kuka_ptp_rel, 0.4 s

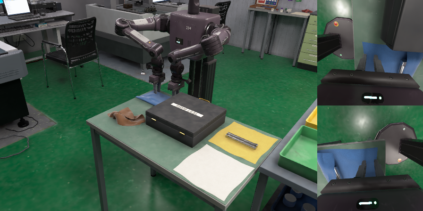R joints 92 25 -116 126 -68 -13 97, 299 -78 16, 0 0 -100, -100 0 0, 23. L joints 96 25 -120 126 -64 -12 97, 299 82 15, 0 0 -100, 100 -1 0, 21. Torso joints 666. Base. Camera 1495 1013 797, -65 -59 -48, -67 74 1

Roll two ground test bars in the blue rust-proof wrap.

R: PTP_REL {A1 -0.09, A2 -0.49, A3 -1.31, A4 -0.26, A5 1.21, A6 -0.68, A7 -0.06}
L: PTP_REL {A1 -0.77, A2 -0.24, A3 -0.49, A4 -0.20, A5 0.38, A6 -0.91, A7 -0.06}
SET_torso({t1 1.9})
